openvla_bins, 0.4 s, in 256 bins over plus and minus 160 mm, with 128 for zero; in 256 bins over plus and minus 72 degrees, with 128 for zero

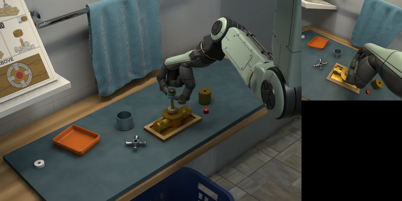R 62 -8 1330, -18 91 37, -65 -39 65, 10, tips 22 35 129, 24 76 131, 8 53 80, -13 49 72. Camera 814, -6 -85 -53

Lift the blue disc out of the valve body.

119 108 108 128 128 128 0 128 128 128 128 128 128 128 128 127 128 129 126
